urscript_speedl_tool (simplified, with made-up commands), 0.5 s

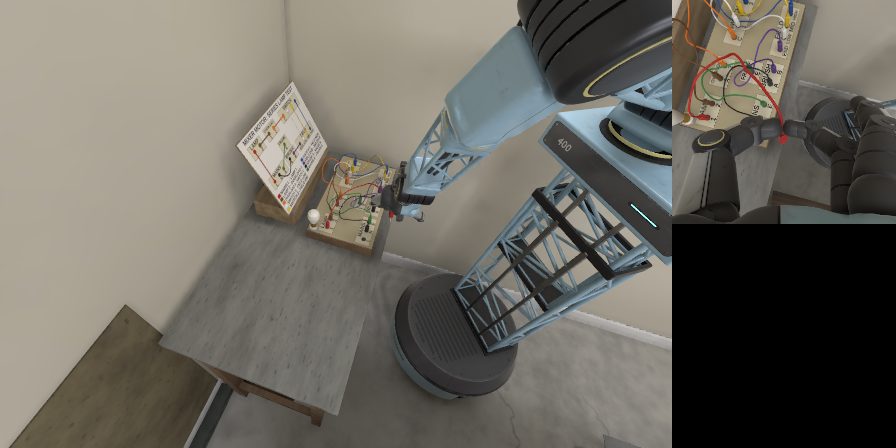R 226 723 644, 5 85 53, 99 1 -10, 0, tips 0 -14 158, 30 94 176, 0 9 159, -30 95 176. Base. Camera 1732, 5 79 61, 100 -6 0

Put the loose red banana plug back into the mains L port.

speedl(in_tool([-0.069, -0.110, 0.040, 0.08, 0.64, -0.08]), a=5)
rq_move(255)
set_thumb([0.000, 0.000, 0.000])
set_index([0.000, 0.000, 0.000])
set_middle([0.000, 0.000, 0.000])
set_ring([0.000, 0.000, 0.000])
set_base([0.000, 0.000, 0.000])
